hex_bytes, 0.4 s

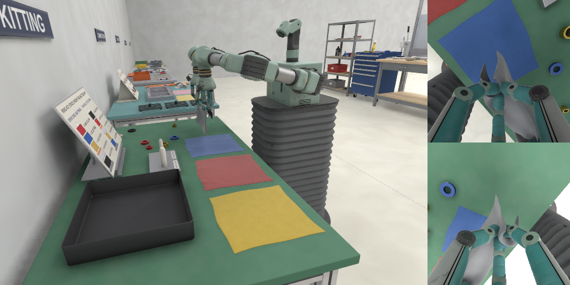R -87 301 1390, 0 100 0, 97 0 24, 0, tips 0 -6 147, 5 6 148, -9 6 145. L -47 301 1222, 0 100 0, -97 0 -24, 3, tips 0 11 144, 6 -3 143, -10 -6 142. Base. Camera 481, -2 37 93, 100 5 0

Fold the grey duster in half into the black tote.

8097FD802800800800ED08008008008008008008008008007FB803801800800800FFF80080080080080080080080080073E366800
